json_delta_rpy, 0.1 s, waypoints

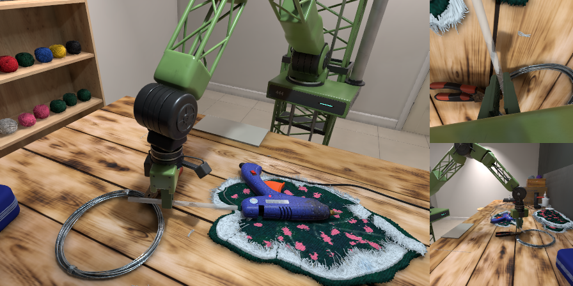R 990 -13 24, 2 -3 -100, 85 52 0, 9. Base. Camera 1328 316 490, -72 -45 -53, -55 84 4

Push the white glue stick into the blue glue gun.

{"arm": {"position": {"x": -8.2, "y": 14.4, "z": 0.3}, "rotation": {"roll": 0.3, "pitch": 0.1, "yaw": -2.1}, "grip": 0.00}}
